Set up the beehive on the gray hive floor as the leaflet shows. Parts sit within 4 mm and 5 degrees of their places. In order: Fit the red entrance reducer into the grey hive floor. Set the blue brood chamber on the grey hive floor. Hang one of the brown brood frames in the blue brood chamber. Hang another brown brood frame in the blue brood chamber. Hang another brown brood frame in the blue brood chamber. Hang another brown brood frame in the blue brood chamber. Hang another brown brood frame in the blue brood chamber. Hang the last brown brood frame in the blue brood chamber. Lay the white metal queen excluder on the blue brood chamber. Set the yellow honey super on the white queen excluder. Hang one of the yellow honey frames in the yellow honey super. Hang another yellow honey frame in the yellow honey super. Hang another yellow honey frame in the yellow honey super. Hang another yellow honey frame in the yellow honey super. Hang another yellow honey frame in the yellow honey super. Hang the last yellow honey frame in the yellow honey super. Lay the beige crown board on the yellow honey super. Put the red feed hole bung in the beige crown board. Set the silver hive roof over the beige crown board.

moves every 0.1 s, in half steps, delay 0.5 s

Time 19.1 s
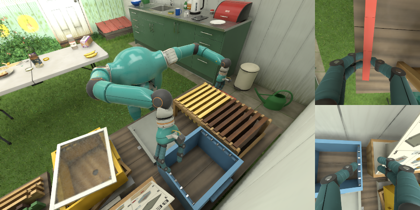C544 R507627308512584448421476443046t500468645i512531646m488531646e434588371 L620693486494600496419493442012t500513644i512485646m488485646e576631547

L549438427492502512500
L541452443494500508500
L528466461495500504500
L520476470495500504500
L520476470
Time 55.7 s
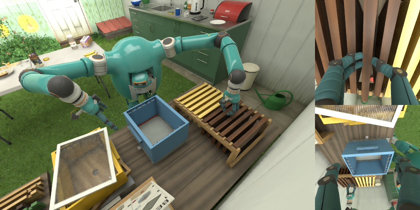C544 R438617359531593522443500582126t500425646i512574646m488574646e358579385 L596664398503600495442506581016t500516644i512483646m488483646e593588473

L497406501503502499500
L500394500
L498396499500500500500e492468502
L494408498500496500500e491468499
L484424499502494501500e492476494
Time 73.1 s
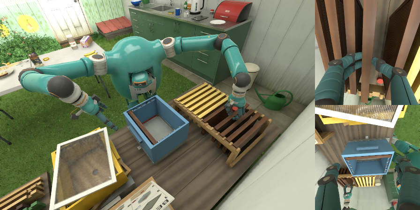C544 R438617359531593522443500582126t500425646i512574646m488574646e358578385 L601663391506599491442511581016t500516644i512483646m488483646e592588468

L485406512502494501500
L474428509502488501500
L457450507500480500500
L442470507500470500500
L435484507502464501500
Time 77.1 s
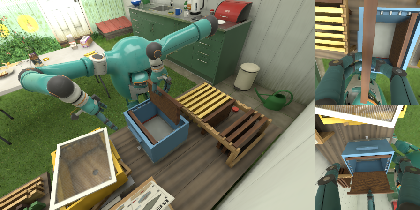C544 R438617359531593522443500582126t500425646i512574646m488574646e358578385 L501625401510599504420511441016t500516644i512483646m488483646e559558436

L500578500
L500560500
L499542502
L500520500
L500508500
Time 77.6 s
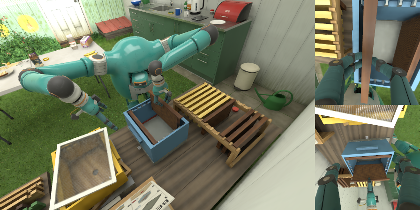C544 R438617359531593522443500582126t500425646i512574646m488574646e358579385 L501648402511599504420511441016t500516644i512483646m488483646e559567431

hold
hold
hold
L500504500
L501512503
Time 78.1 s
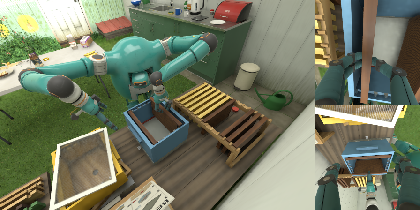C544 R438617359531593522443500582126t500425646i512574646m488574646e358578385 L501658401510599503420511441016t500516644i512483646m488483646e559573428

L501516503501500498500
L500514500t500478489i500520491m500519492
L500508500t500492497i500507498m500507498
L500502500t500501500i500499500m500499500
Lt500502500i500498500m500498500
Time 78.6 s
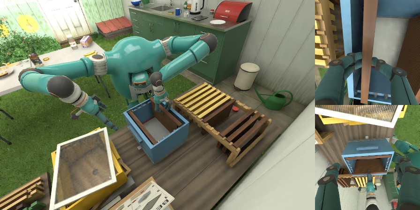C544 R438617359531593522443500582126t500425646i512574646m488574646e358578385 L501659402511599503420511441016t500516644i512483646m488483646e559574427

Lt500502500i500497500m500497500
Lt500503500i500496500m500496500
hold
Lt500503500i500497500m500498500
Lt500503500
Lm500499500
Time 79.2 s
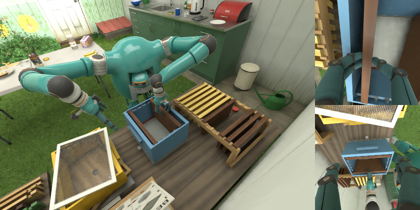C544 R438617359531593522443500582126t500425646i512574646m488574646e358578385 L501661402511599504420511441021t500519645i512481646m488481646e558575427

L500498500502500497500t500502500i500499500
L497496498509500487500
L495494497517500475500
L495492497523500470500
L497492498522500471500
L503496502512500482500
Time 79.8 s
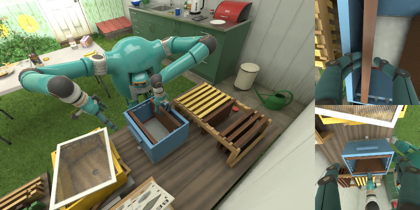C544 R438617359531593522443500582126t500425646i512574646m488574646e358578385 L502661402512599504420512441029t500524645i512477646m488477646e558575426

L508500506504500493500
L513500509
L516500513
L517500511
L513498509t500500501m500500501
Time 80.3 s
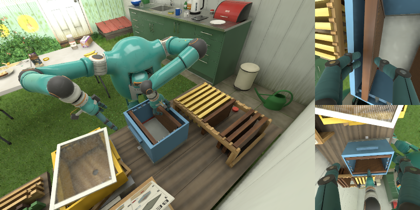C544 R438617358531593522443500582126t500425646i512574646m488574646e358578385 L501659402533592520426539445030t500524645i512477646m488477646e543575419

L507490504498500503500e514484512
L500478500494500508500
L495474497493500510500
L495478497494500508500
L497486498
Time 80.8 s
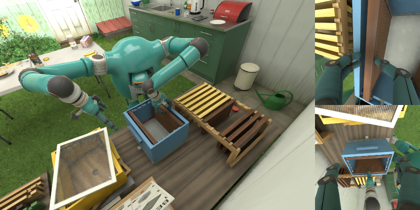C544 R438617359531592522443500582126t500425646i512574646m488574646e358578385 L505659404534592520426539445031t500525645i512477646m488477646e547574420

L498494499499500502500
hold
hold
L522492496499508502500t500498499m500501499
L544484491499520502500i500501500m500501500
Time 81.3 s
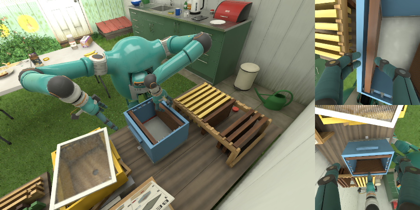C544 R438617359531593522443500582126t500425646i512574646m488574646e358578385 L504654404527595516424532444031t500525646i512477646m488477647e550570424

L564476487498530503500
L576474483498536506500
L582476482498536506500i500501500
L584480482499538504500e557494555
L584486482499538504500e553494557
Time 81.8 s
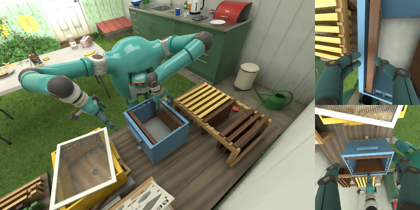C544 R438617359531592522443500582126t500425646i512574646m488574646e358578385 L509652403527595514420530449030t500524645i512477646m488478646e554569426

L582492482499538504500e550502555
L573502484501532503500
L563504485499528502500
L562508486499528504500
L565510486499530504500
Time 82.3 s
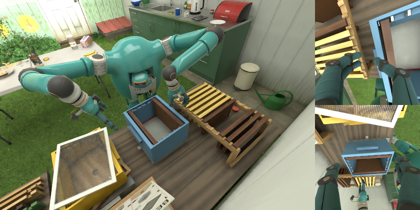C544 R438617359531592522443500582126t500425646i512574646m488574646e358578385 L531646398525597503406525479028t500523645i512478646m488478647e571568441

L574512482501532503500
L583512481501536503500
L587514481502538504500
L587514481502538504500
L585514480502538504500e516514523
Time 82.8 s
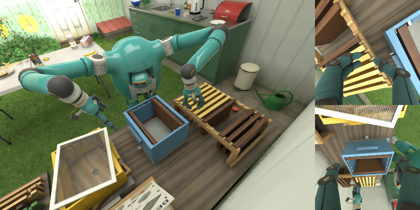C544 R438617359531592522443500582126t500425646i512574646m488574646e358578385 L549648394522598497403522506028t500523645i512478646m488478647e581571452

L587512478502538504500e511510517
L587512478502538504500
L587514481503538502500
L587514481502540501500
L585514480501540503500
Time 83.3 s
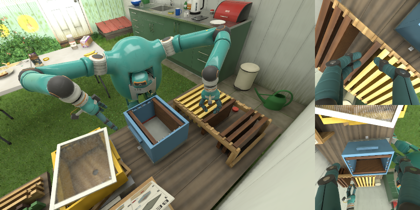C544 R438617359531593522443500582126t500425646i512574646m488574646e358578385 L572652389516598493410517539028t500523645i512478646m488478647e587576461

L581514480501536503500
L573514481502532501500
L552522487502524501500
L529528493502514501500
L512522496
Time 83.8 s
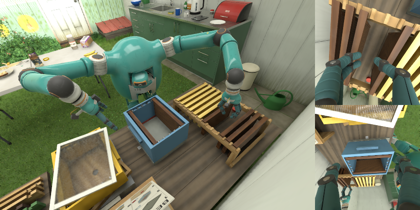C544 R438617359531593522443500582126t500425646i512574646m488574646e358578385 L595655384509599491428513569028t500523645i512478646m488478647e589582462

L506508499499502497500
hold
hold
hold
L499512502
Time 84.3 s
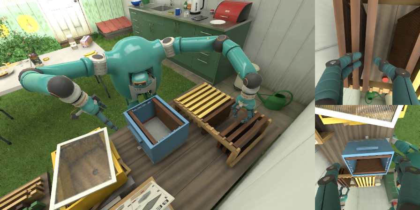C544 R438617359531593522443500582126t500425646i512574646m488574646e358578385 L607661381506600492442510581028t500523645i512478646m488478647e588588457

L496524502499502502500
L496530502
L499524502
L500518500
L501510498
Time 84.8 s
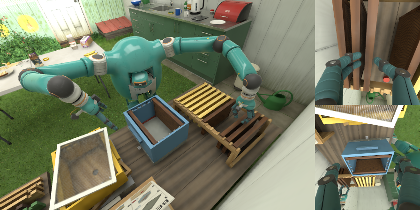C544 R438617359531593522443500582126t500425646i512574646m488574646e358578385 L608662381507599491442511581028t500523645i512478646m488478647e588588457

L498512503
L494518508t500497500i500503500m500504500
L497516505t500496500i500504500m500501500
L500510500502500501500t500496500i500499500m500499500
Lt500496500m500498500
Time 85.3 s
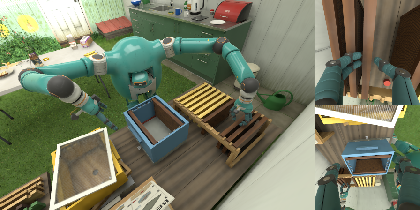C544 R438617359531593522443500582126t500425646i512574646m488574646e358578385 L607667382506599491443511581028t500523645i512478646m488479647e588590457

L503504499t500496500
L503496499t500501500i500499500m500499500e498494496
L503486499t500489496i500509498m500509498e498490499
L501478498t500477489i500519494m500518494e497484501
L500476500t500470483i500524490m500525490e499486502
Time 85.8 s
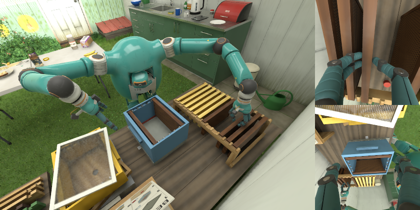C544 R438617359531593522443500582126t500425646i512574646m488574646e358578385 L606669382506599491443511581021t500519645i512481646m488481646e588591458

L500482500
L500492500t500470483i500524489m500524489
L498494499
Lt500471484
L499494502
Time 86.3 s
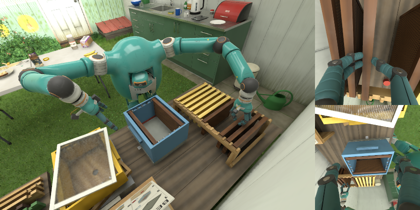C544 R438617359531593522443500582126t500425646i512574646m488574646e358578385 L607666382506599491443510581016t500516644i512483646m488483646e588588458

L497476508
L490452515
L482424524
L479404532
L477396535
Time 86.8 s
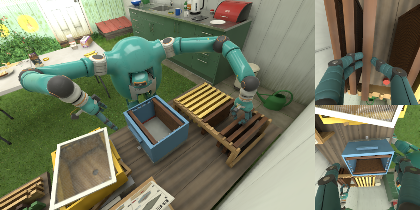C544 R438617359531593522443500582126t500425646i512574646m488574646e358579385 L606665382506599491443510581016t500515644i512483646m488483646e588588458

L475398534
L473406530502498501500
L468418527502492501500
L453440519502480501500e494472516
L438458514502470501500e493474507
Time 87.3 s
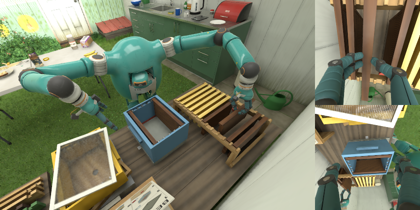C544 R438617359531592522443500582126t500425646i512574646m488574646e358579385 L602644389506599491443511581016t500515644i512483646m488483646e590579468

L431472509502466501500e491476499
L429482505502462501500e493486493
L429484505500460500500e492486487
L429484505500462500500
L430488504502464501500
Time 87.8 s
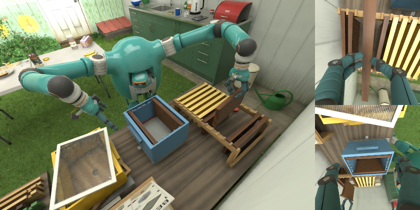C544 R438617359531593522443500582126t500425646i512574646m488574646e358578385 L591625395507599492432511573016t500515644i512483646m488483646e589571474

L436490503502464501500
L447492503502470501500
L458494501499478502500
L458496501499478502500
L450496503502474501500
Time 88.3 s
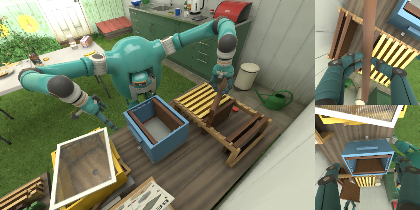C544 R438617359531593522443500582126t500425646i512574646m488574646e358578385 L572621396509599495412511545016t500515644i512483646m488483646e587567471

L438494502502468501500e481480475
L431492502500464500500
L427492504500462500500
L427492504502460501500
L428494503502460501500
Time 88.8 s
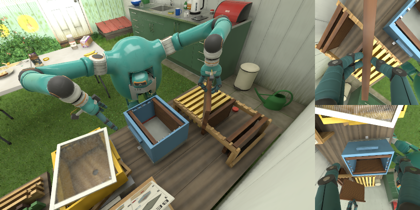C544 R438617359531593522443500582126t500425646i512574646m488574646e358578385 L559620397510599497403510522016t500515644i512483646m488483646e584565466

L428494503500462500500
L427494502500462500500e465476467
L427494502502460501500e462474467
L428492503502460501500
L426492503500462500500
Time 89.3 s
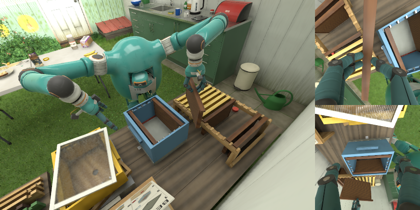C544 R438617359531593522443500582126t500425646i512574646m488574646e358578385 L540618398510599501401510487016t500515644i512483646m488483646e577559457

L413492504500466500500
L403492505500472500500
L411494503500484500500e441478466
L428500503e450482474
L453512502
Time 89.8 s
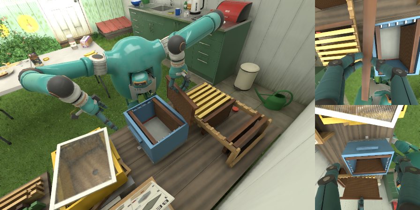C544 R438617359531593522443500582126t500425646i512574646m488574646e358578385 L520616398509599505412511453016t500515644i512483646m488483646e567553448

L476522501t500472485i500525489m500525489
L493520500
hold
L500500500
hold
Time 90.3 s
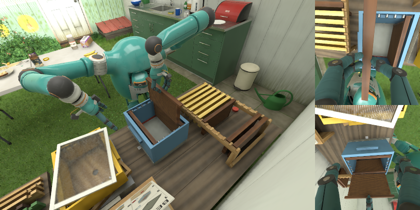C544 R438617359531593522443500582126t500425646i512574646m488574646e358578385 L499616399509599506419511442016t500515644i512483646m488483646e553549439

hold
hold
L500516500
L499538502
L499560502500498500500
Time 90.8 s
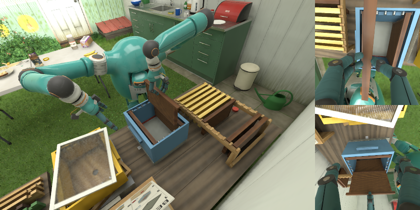C544 R438617359531593522443500582126t500425646i512574646m488574646e358578385 L498619399509599506419510442016t500516644i512483646m488483646e553550438

L500574500
L500584500498500499500
L500588500e493532474
L500586500e492530476
L500578500
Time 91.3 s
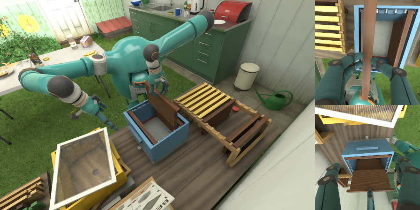C544 R438617359531593522443500582126t500425646i512574646m488574646e358578385 L498627399508599506419510442016t500516644i512483646m488483646e553553436

L500560500
L500540500
L500522500
hold
hold
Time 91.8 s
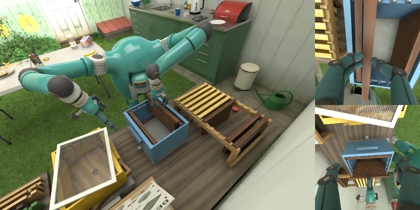C544 R438617359531593522443500582126t500425646i512574646m488574646e358578385 L498650399509599505419511442016t500516644i512483646m488483646e552562429

hold
L500508500
L500518500
L499522502500498500500
L499520502
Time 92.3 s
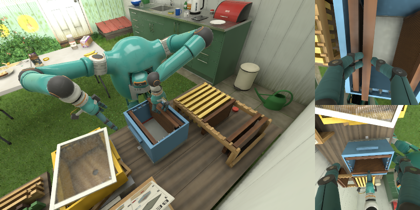C544 R438617359531593522443500582126t500425646i512574646m488574646e358578385 L497656399509599505419510442016t500516644i512483646m488483646e552565427

L500520500498500499500
L500520500t500478490i500519492m500519492
L500512500t500492497i500507498m500507498
L502502501t500501500i500499500m500499500
L502488501t500501500i500498500m500498500
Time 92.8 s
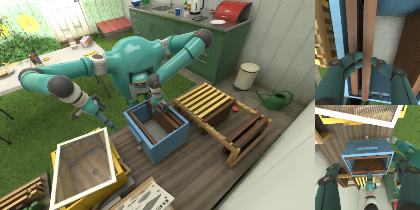C544 R438617359531593522443500582126t500425646i512574646m488574646e358578385 L497660399509599505420510441016t500516644i512483646m488483646e551568425

L502472501
L500462500
L499464502t500501500
L499478502t500502500
L500492500t500503501i500499501m500499501
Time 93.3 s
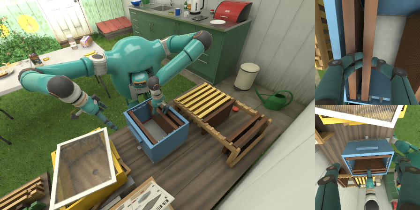C544 R438617359531593522443500582126t500425646i512574646m488574646e358578385 L497661399510599505420510441020t500519645i512482646m488482646e551568425

hold
hold
hold
L522496496501508498500t500503500i500498500m500498500
L548490489501518498500e527494521
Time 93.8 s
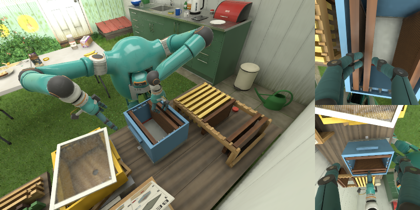C544 R438617359531593522443500582126t500425646i512574646m488574646e358578385 L497655399509599504420510441021t500519645i512481646m488481646e552565427

L572488483500528500500t500502500
L585486480500534500500
L591484479501536498500
L591484479499536497500
L591484479499536497500
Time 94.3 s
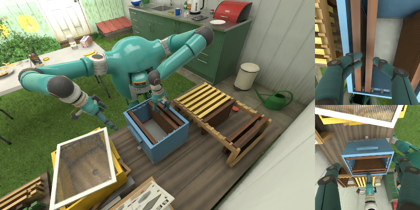C544 R438617359531592522443500582126t500425646i512574646m488574646e358578385 L502654398511599504416511446027t500523646i512479647m488479647e555564429

L591484479501538498500e539500543
L591486479501538498500
L592486477499536497500
L592490477499536497500
L591494479499538497500
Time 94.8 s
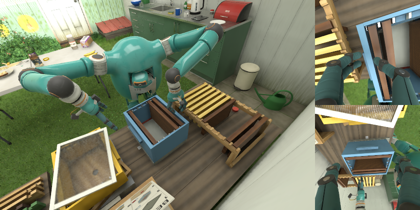C544 R438617359531592522443500582126t500425646i512574646m488574646e358578385 L526649392512599501404512476028t500523646i512478647m488478647e569566441

L591500479499538497500
L591504479498538499500
L591510479498536499500e519514525
L591514479499536497500
L589516478499538497500
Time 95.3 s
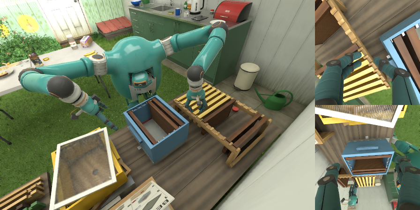C544 R438617359531592522443500582126t500425646i512574646m488574646e358578385 L551646387513599497401514510028t500523646i512478647m488478647e579569451

L591518479498538496500
L591520479497536498500
L591522479498536499500
L589520478498538496500
L589520478498538496500
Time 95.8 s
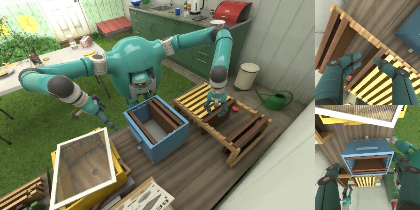C544 R438617359531593522443500582126t500425646i512574646m488574646e358578385 L576649382513599493411514543028t500523646i512478647m488478647e584574456

L585520480498534496500
L574522482499530497500e492526476
L551526488499522497500
L527528492498512499500
L512522496
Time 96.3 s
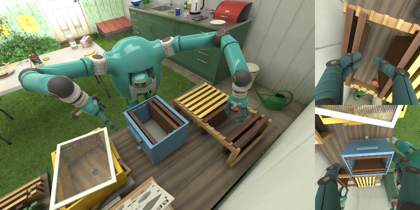C544 R438617359531593522443500582126t500425646i512574646m488574646e358578385 L601655376511599488430516570028t500523646i512478647m488478647e586582456

L504508498498502499500
hold
hold
L499512502
L499522504
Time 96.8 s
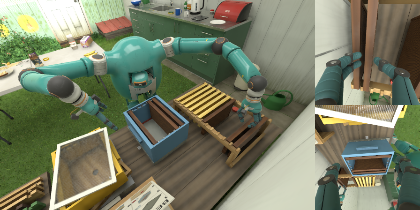C544 R438617359531593522443500582126t500425646i512574646m488574646e358578385 L613661373509599486443517580028t500523646i512478647m488478647e585588451

L499528504503500499500
L498526503
L500518500
L502510497
L497510501
